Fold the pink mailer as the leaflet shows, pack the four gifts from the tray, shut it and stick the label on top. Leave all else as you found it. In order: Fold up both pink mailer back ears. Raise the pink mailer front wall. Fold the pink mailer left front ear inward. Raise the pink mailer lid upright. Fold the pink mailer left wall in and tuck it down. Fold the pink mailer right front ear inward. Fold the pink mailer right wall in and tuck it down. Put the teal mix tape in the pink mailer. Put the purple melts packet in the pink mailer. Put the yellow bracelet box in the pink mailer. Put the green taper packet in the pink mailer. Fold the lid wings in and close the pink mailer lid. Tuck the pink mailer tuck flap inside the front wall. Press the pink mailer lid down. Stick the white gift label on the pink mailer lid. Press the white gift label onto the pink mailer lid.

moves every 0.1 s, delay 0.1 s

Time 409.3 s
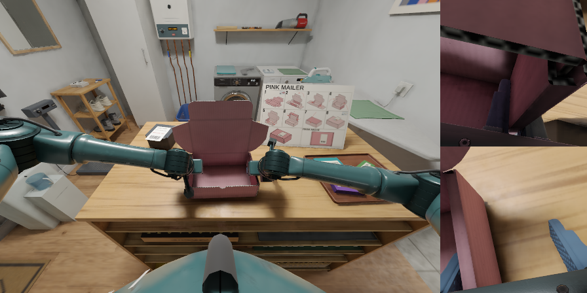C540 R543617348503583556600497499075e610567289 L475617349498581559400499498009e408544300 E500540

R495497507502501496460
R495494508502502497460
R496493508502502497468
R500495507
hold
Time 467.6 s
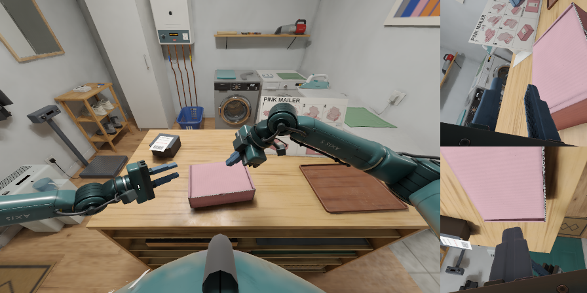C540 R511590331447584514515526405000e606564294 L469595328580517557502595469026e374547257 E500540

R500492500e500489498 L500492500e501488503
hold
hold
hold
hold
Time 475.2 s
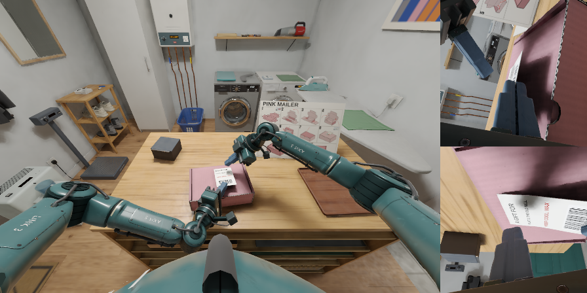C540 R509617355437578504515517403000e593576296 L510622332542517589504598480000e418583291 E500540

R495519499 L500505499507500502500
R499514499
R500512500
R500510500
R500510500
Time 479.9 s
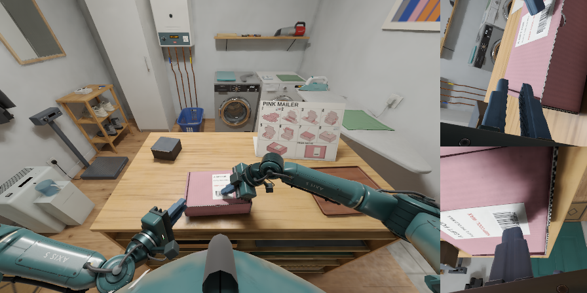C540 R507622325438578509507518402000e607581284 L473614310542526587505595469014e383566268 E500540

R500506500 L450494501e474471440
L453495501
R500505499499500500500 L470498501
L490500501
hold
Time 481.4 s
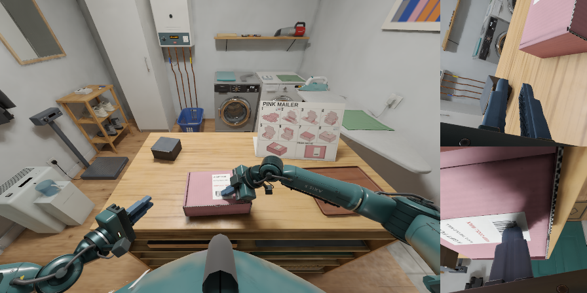C540 R507624326437577510507518402000e607582283 L449612311541526587505595470014e371551241 E500540

R507477500499500499540 L500500500500500499540
R517468502500500500540 L500500500500500500540
R528469501500500500540e523478493 L500500500500500500540
R538471502500500500540 L500500500500500500538
R542474502500500500540
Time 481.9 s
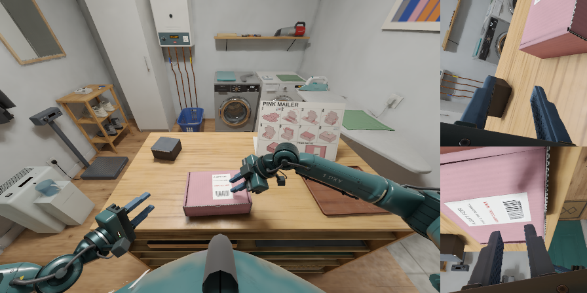C540 R517611326438578510507518402030e613575282 L449612311542525587505595470045e371551241 E500540

R544474502500500500536
R544474502
R543475502
R540477502
R525486502
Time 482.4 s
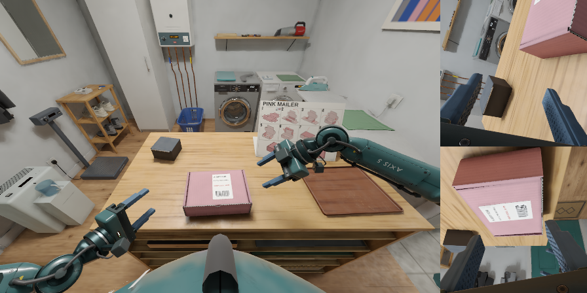C540 R541597327438578510507518402071e627563270 L449612311541525587505595470070e371551241 E500540

R508495501
hold
hold
hold
hold
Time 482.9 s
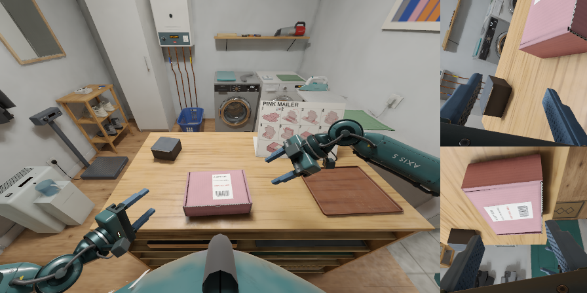C540 R545594327438578510507518402071e629561267 L449612311541525587505595470070e371551241 E500540

R500501500
hold
hold
hold
hold
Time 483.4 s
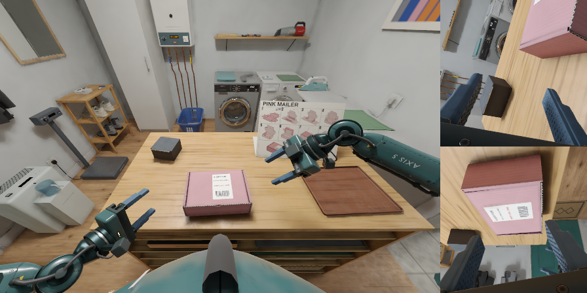C540 R545594327438578510507518402071e629561267 L449612311541525587505595470070e371551241 E500540

done
